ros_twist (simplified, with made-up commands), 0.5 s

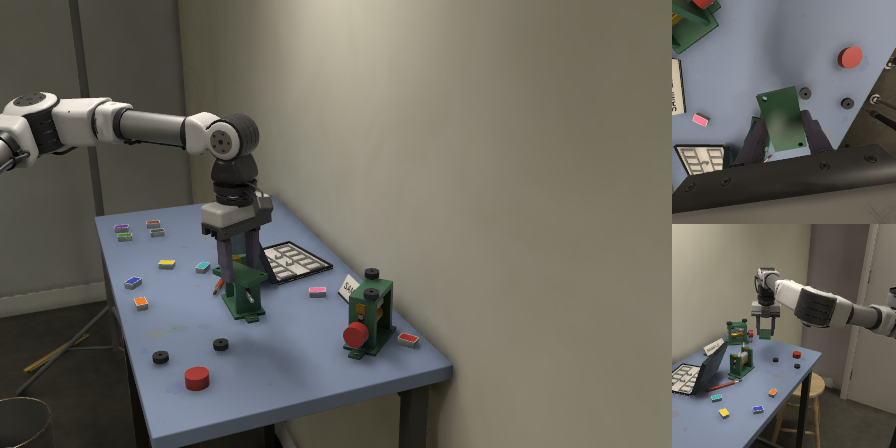R 731 -42 133, 0 0 -100, -95 -30 0, 45. Base. Camera 304 -1002 603, 51 79 -35, 84 -54 0

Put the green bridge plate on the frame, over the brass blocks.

twist: {linear: {x: 0.067, y: 0.156, z: 0.002}, angular: {x: 0.00, y: -0.01, z: -0.66}}
gripper: {position: 0.035}
cmd_vel: {linear: {x: 0.000, y: 0.000}, angular: {z: 0.000}}
